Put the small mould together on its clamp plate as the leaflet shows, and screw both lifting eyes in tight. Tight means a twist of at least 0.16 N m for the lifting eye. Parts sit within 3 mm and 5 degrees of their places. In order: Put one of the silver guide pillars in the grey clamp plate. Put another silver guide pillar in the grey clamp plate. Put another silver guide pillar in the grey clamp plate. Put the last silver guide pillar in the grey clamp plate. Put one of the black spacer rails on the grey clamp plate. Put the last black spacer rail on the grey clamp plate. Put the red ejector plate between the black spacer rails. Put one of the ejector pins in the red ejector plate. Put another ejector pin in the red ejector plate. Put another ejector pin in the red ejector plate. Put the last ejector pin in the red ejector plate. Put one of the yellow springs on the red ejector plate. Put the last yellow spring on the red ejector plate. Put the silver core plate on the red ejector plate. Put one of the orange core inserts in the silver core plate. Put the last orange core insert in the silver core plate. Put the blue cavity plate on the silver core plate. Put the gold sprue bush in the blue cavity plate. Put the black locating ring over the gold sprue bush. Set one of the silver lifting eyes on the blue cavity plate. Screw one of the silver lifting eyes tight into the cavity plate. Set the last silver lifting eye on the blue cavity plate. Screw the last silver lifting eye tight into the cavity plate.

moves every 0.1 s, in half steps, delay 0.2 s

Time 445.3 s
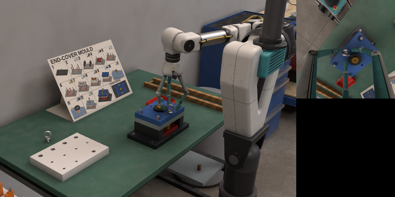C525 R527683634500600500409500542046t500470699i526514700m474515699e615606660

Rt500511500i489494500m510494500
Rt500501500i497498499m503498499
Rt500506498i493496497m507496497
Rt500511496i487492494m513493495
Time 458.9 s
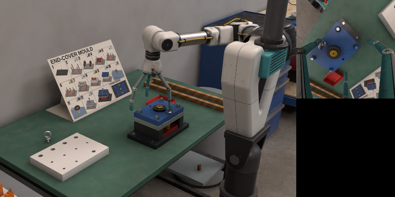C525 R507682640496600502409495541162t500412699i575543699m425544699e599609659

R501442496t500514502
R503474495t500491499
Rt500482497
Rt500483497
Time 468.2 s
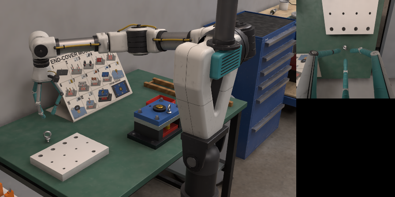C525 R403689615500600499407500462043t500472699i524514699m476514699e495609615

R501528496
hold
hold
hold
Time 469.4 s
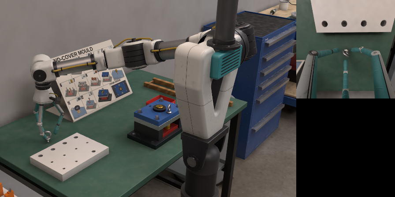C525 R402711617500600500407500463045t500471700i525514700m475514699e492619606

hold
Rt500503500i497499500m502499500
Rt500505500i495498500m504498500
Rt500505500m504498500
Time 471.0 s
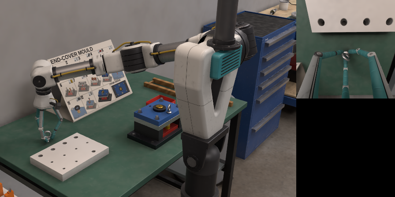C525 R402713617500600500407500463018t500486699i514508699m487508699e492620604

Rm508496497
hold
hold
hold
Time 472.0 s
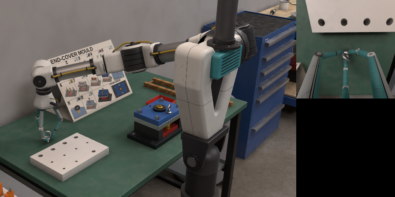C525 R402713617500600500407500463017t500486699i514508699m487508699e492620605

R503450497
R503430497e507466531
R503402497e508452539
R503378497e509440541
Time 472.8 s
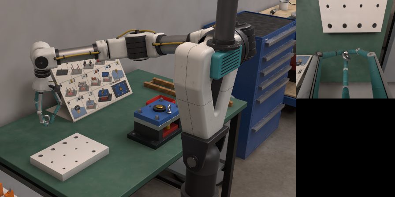C525 R403689617499600500407500463017t500486699i514508699m487508699e496608617

R614456535i490494496m509495497
R631478539t500507498i488493496m510494497e617506605
R637492538t500508498i487492495m511494496e623506596
R637498538t500509497m512494495e623506584
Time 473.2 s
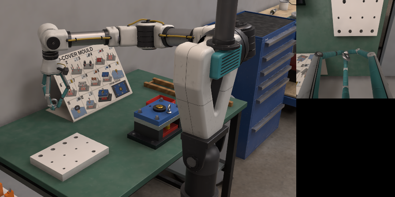C525 R416677621499600501407500463017t500486699i514508699m487508699e511606634

R637500536e624504573
R637500536
R635498538m512494496
R635498538
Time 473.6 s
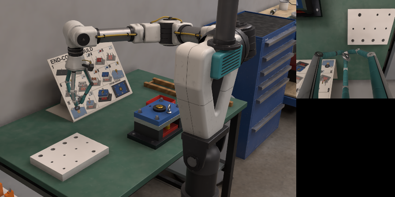C525 R439677628499600501407499463017t500487699i514508699m487508699e532606648

R635496538t500505499i491494497m508496498
R635498538
R635498538m509495497
R635498538t500506498i491495497
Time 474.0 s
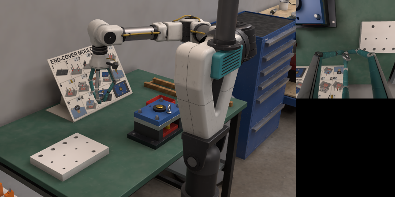C525 R461677635499600500407499463017t500486699i514508699m487508699e554606655

R635496538e639480509
R635496538e639476500
R635500538e640472492
R628508536
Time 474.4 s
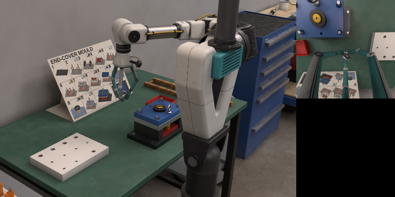C525 R483677643499600500407499463017t500486699i514508699m487508699e577604657

R602526527
R571540517
R537536508
hold
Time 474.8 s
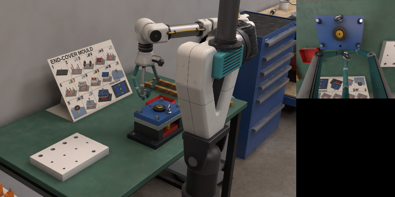C525 R503679649499600500407499463017t500486699i514508699m487508699e596601655

hold
hold
R501498496
hold
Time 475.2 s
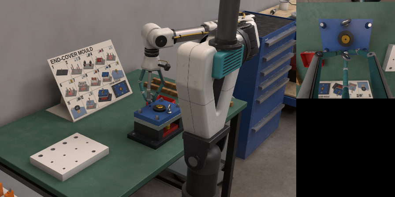C525 R507683650500600500407500463017t500486699i514508699m487508699e597602654

hold
hold
R497498497
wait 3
R502496498
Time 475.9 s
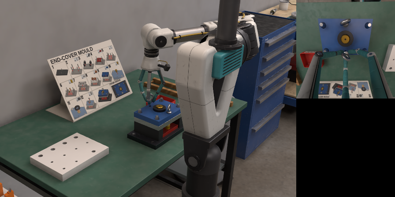C525 R506684650500600500407500463017t500486699i514508699m487508699e597602654

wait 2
R502500498
R502502498
R502504498
hold
R502498498
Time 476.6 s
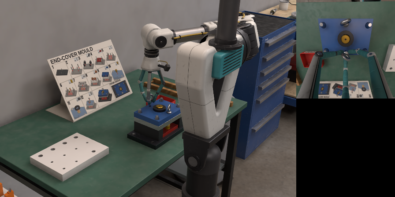C525 R506684650500600500407500463017t500486699i514508699m487508699e597602654

hold
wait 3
R500502498
R500506498
R501508496i490496497m509496497
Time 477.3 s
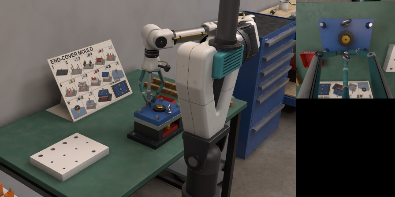C525 R507684650500600500407500463017t500486699i514508699m487508699e598602654

R501508496
R501508496
R499508496
R500506498
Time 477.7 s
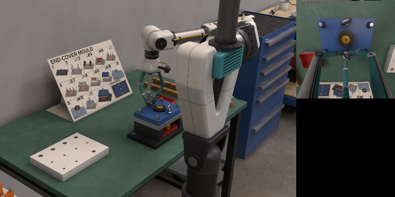C525 R507686650500600500407500463017t500486699i513509699m486508699e597603654

hold
hold
Ri490494496m510496496
hold
Ri491495497m509496497
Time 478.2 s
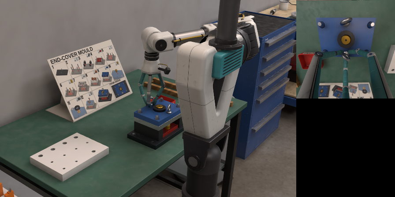C525 R507687650500600500407500463019t500485700i515509700m486508700e597603654

Rt500503500i495498499m504498499
Rt500501500i500501500m500500501
Rt500499500i501501500m499501500
Rt500498500i501501500m499501500
Ri501501500m498501500
Rt500497500i502501500m497501500
R501498496t500491500i507504500m492504500
Rt500491500
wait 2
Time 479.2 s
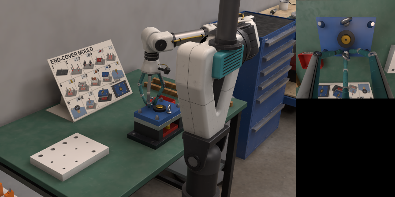C525 R506687650500600500407500463033t500477700i520512700m480511699e597603654

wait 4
R499474496
R499454496500492500500t500498499i502501499m498502500
R500454498500460500500t500497499m497502500
R501472496500422500500t500497500i502501500
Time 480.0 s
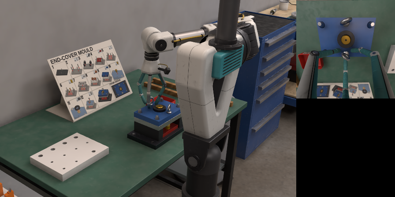C525 R507686650500600500407500463040t500474700i523513700m477513699e598602654

R501488496500392500500
R499496496500380500500
R499496496500376500500e502494500
R499498496500376500500
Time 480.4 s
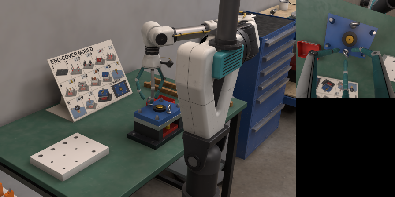C525 R507681650500600500432500427046t500470699i525515699m475515699e598601654

R500496498500376500500
R500498498500374500500
R500498498500374500500
R499498496500374500500e506492501
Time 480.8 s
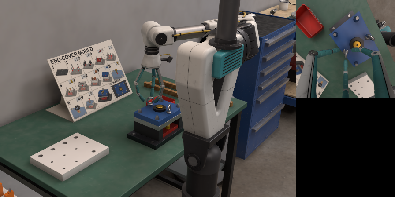C525 R506681650500600500496500400046t500470700i525515700m475515699e598601654

R499498496500376500500
R499496496500382500500
R501496496500414500500
hold
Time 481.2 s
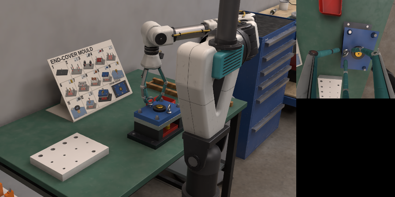C525 R506681650500600499555499417046t500470700i525515700m475515699e597600654

R502498498
hold
hold
hold
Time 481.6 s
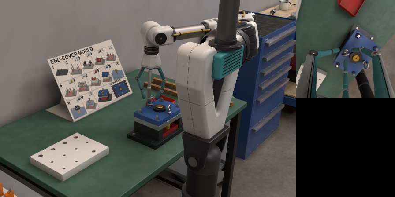C525 R506681650500600499582499443046t500470700i525515700m475515699e597600654

R499498496500488500500
R501498496500476500500
R501498496500468500500
R501498496500466500500
R501498496500464500500
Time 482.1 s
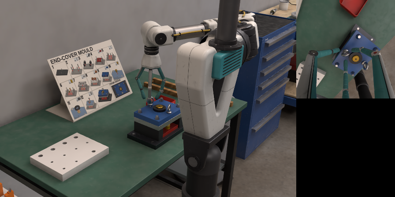C525 R506681650500600499586499450046t500470700i525515700m475515699e597600654

R501498496500466502500
R501498496500474502500
hold
hold
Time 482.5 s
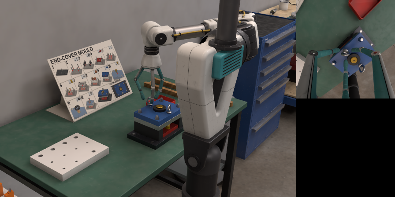C525 R506681650500600499594499466046t500470700i525515700m475515699e597600654

R499496496
hold
hold
hold
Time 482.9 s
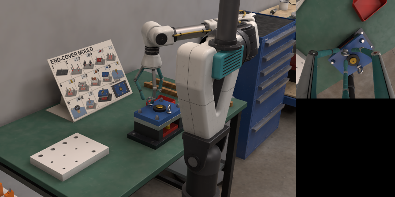C525 R506681649500600499596500472046t500470700i525515700m475515699e598600654

Rt500503500i498498500m502499500
Rt500508500i493496500m507496500
Rt500512500i490494500m510494500
Rt500512500i489494500m510494500
Rt500503499i496498499m503498499
Rt500506497i491495496m508496497
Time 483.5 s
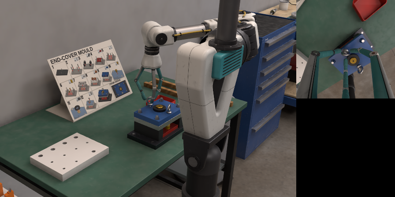C525 R506681649500600499596500472026t500481700i517510700m483510699e598600654

Rt500510496i486493494m512493495
hold
R501498494500508498500t500509497i488495496m508495497
R503498493500546498500t500510496m509494496
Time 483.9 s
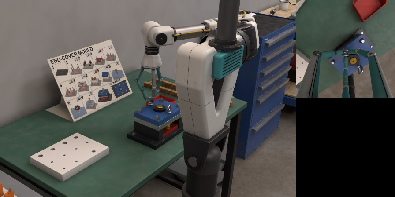C525 R506681650500600499596500471009t500486698i510503697m493504696e598600654

R503498493500590500500t500511496i489497496m511493495
R503496493500624500500i490499497m510492495e508496498
R501496494502640500500t500510497i486497495m512492495
R501494494500646500500t500509498i485498495
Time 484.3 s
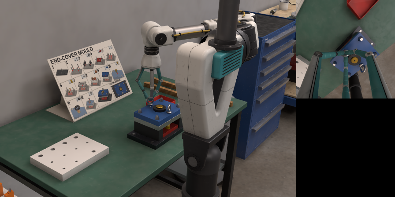C525 R506682650500600499583500445003t500491696i507499695m495504696e598600654

R499494494500648500500t500509498m512492495
R499494494500648500500t500510498m512491495
R499494494500646500500t500510497i484498495
R497496495500646500500t500510497m513490494e504498499
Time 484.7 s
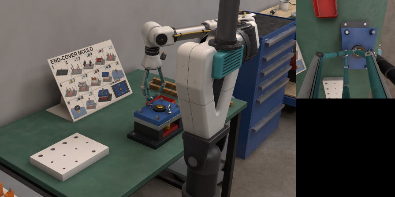C525 R507682650500600499516500401001t500493696i507498695m495504696e598601654

R497496495500646500500t500511497i483497495
R497496495500648500500t500511496
R497496495500648500500i482497494m513489493
R497496497502648500500t500512496m514489493
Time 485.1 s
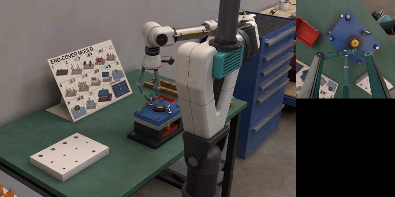C525 R507682650500600500438500421000t500494697i507498696m496504697e598601654

R497496497502646500500i483496494
R498496498502646500500e504500499
R498496498500648502500i482495494
R498496498500648502500m514488493
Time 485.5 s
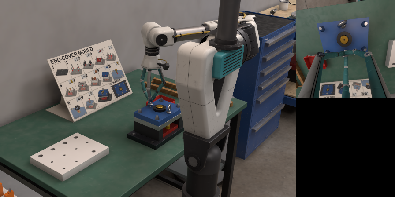C525 R507682649500600500400500493000t500494697i507498697m496504697e597602654

R500496498500646502500i482495493
R500496500500646500500m515488493
R500496500500646500500t500508498i488499496m509492496e504498499
R500496500500646500500
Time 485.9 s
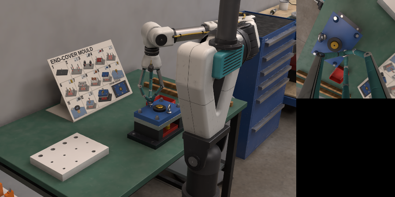C525 R506682649500600500428500569000t500494697i507498697m496504697e598603654

R502496498502646500500t500510497i485497495m511491494
R502496498502646500500t500511496i483496494m513489493
R502496498500646500500t500513495i481495493m515488492
R503496497500646500500
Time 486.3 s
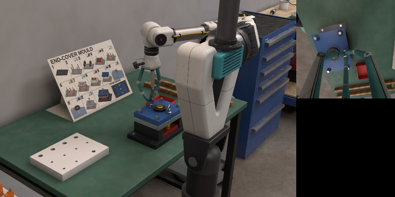C525 R506682649500600500503500600000t500494698i507498697m496504698e597603654

R503496497500638500500t500514494i480494492m516487491e506498499
R503496497500600500500
hold
Rt500513495
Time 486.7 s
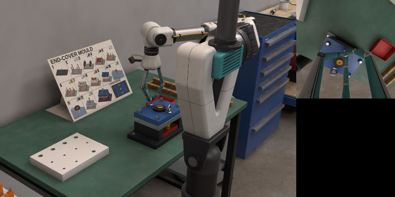C525 R506682650500600500574500567000t500494698i507498697m497504698e598604654

R503496495500506500500
hold
hold
hold
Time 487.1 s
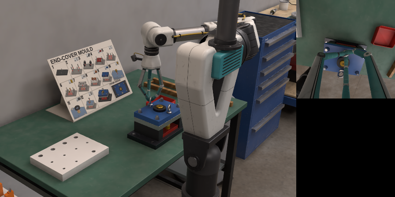C525 R506682650500600500584500554000t500494698i507498697m497504698e598603654

Rt500507497i490497496m508493496
Rt500499500i500500501m500500501
Ri501501500m499500500
Rt500499500m499501500
Rt500499499i501502499m498501499
Rt500498500i502503500m498501500
Rt500491500i508509501m490504500
Rt500483501i514516502m485507501
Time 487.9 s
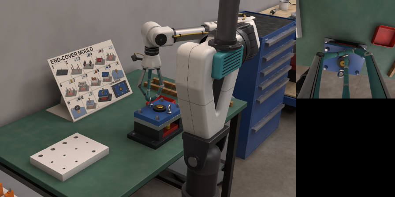C525 R506682650500600500584500554005t500491698i510497697m495506698e598603654

Rt500481501i519520502m483508501
Rt500489501i515518501
Ri505505500
Ri497497500
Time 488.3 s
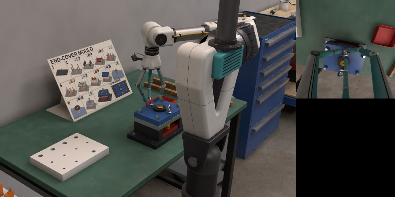C525 R507682650500600500584500555044t500471699i527516699m478513699e598603654

R499496496500474500500t500501500i495495500m499500500
R499496496500430500500
R499498496500388500500
R499498496502364500500
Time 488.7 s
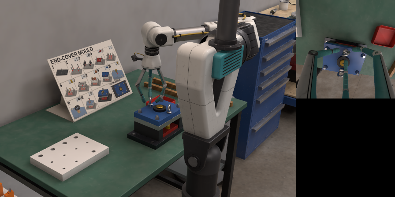C525 R507682649500600499580500560047t500470699i527516699m475515699e598603654

R499498496502356500500e500494500
R499496496500354500500
R500496498500352500500
R502498498500352500500
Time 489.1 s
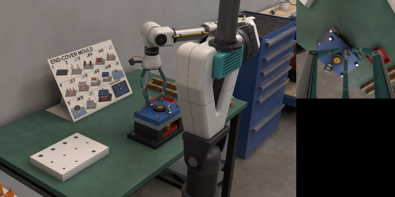C525 R506682649500600500517500599046t500471699i526515699m475515699e597603654

R502498498500352500500
R502498498500352500500e502492500
R499498496500352500500
R500498498500352500500
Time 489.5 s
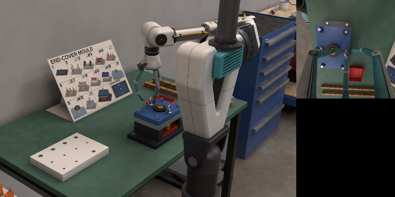C525 R506682649500600500437500578046t500471699i526515699m475515699e598603654

R501498496500352500500
R501496496500352500500
R501496496500352500500
R499496496500352500500e502494500
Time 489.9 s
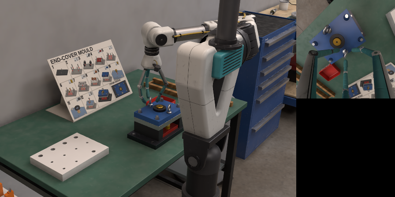C525 R507682650500600500400500505046t500471699i526515699m475515699e598602654

R500498498500354500500
R500498498500354500500
R502498498502352500500
R501498496502352500500
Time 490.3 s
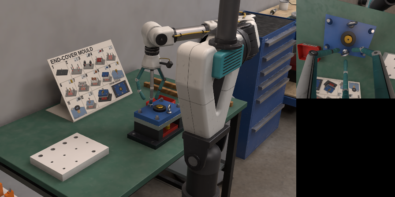C525 R506682649500600499430499429046t500471699i526515699m475515699e598601654

R501498496500352500500e506490501
R499498496500352500500
R500496498500352500500
R500496498500352500500
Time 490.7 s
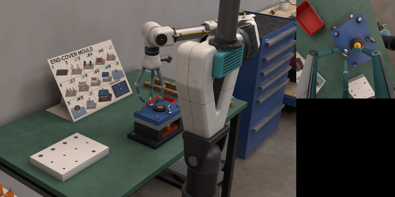C525 R507682649500600500507500400046t500471699i526515699m475515699e598600654

R500496498500352500500
R499498496500352500500
R501498496500378500500
R501498496500422500500
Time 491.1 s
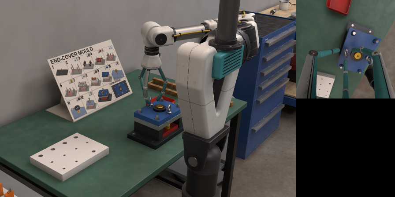C525 R506682650500600499579499439046t500471699i526515699m475515699e597600654

hold
hold
hold
hold
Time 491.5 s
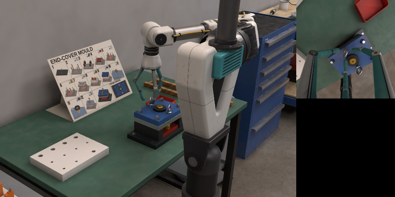C525 R507682649501600499598499479046t500471699i526515699m475515699e597600654

R502496498
Rt500502500i498499500m502499500
Rt500508500i493496500m507496500
Rt500512500i490494500m510494500
R500498498t500512500i490494500m510494500
Rt500501500i498499500m502499500
